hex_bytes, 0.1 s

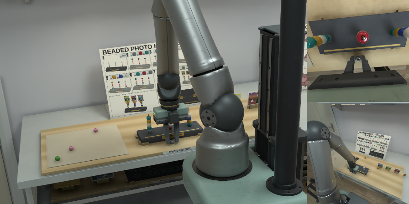R 22 652 1336, 0 100 0, 97 0 25, 21. Base. Camera 682, -2 36 93, 100 6 0

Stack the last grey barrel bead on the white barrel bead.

7FD801807800800800CE6800800800
